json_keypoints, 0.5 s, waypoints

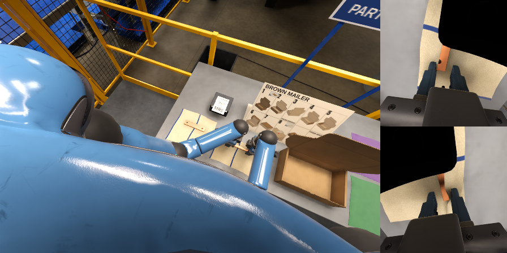R 418 -198 24, 0 0 -100, 100 1 0, 28. L 417 -73 24, 0 0 -100, -100 -1 0, 28. Base. Camera 84 25 868, 36 17 -92, 42 -91 0
{"right": {"points": [418.0, -197.8, 144.0, 394.4, -197.9, 23.9, 442.4, -197.4, 24.0]}, "left": {"points": [417.5, -72.6, 144.2, 393.4, -73.3, 24.2, 441.3, -72.6, 24.1]}, "base": [0.0, 0.0, 0.000]}

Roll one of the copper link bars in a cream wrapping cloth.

{"right": {"points": [414.7, -198.3, 141.2, 390.4, -198.0, 21.3, 438.4, -197.7, 21.1]}, "left": {"points": [413.8, -73.0, 142.2, 389.6, -73.0, 22.2, 437.5, -72.6, 22.1]}, "base": [0.0, 0.1, 0.000]}
